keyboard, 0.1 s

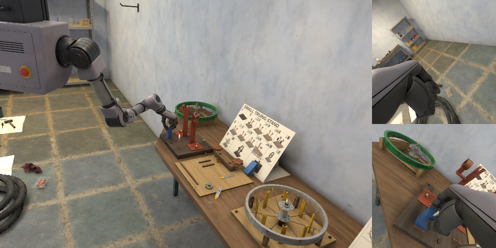R -58 771 1578, 4 100 0, 90 -4 44, 21, tips 15 29 124, 22 65 125, 5 65 125, -12 43 56, -28 40 51. L -932 588 1662, 0 100 0, 17 0 -99, 0, tips 21 -44 81, 20 -47 125, 5 -44 74, -11 -40 66, -27 -38 60. Base. Camera 871, 3 42 90, 100 -6 0

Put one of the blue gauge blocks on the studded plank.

R> d1 x7 thumb -2 -14 4 index 0 7 2 middle 0 6 2
